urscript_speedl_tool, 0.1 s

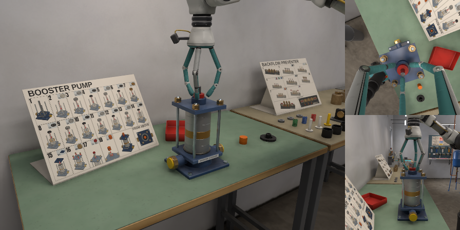R 86 209 871, 0 100 0, 29 0 96, 46, tips 0 -29 200, 26 15 199, -26 15 199. Camera 458, 0 31 95, 100 -1 0

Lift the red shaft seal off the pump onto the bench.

speedl(in_tool([0.000, 0.000, 0.000, 0.00, 0.00, 0.00]), a=5)
rq_move(190)
set_thumb([0.000, 0.025, 0.000])
set_index([-0.021, -0.010, 0.000])
set_middle([0.020, -0.011, 0.000])
